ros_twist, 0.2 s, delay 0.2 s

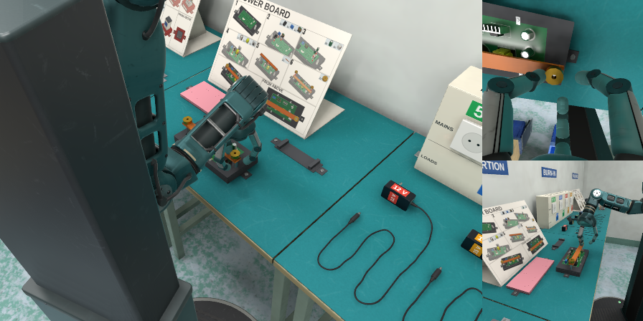R 323 -3 73, 0 1 -100, -67 -74 -1, 45, tips 0 -34 154, 25 15 153, -25 14 152. Base. Camera -294 -309 754, 64 30 -71, 41 -91 -2

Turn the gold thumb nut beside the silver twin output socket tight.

twist: {linear: {x: 0.078, y: 0.049, z: -0.002}, angular: {x: 0.00, y: 0.00, z: 0.00}}
gripper: {position: 0.040}
thumb: {thumb_x: 0.000, thumb_y: 0.006, thumb_z: -0.003}
index: {index_x: 0.000, index_y: 0.000, index_z: 0.000}
middle: {middle_x: 0.000, middle_y: 0.000, middle_z: 0.000}
cmd_vel: {linear: {x: 0.000, y: 0.000}, angular: {z: -0.01}}
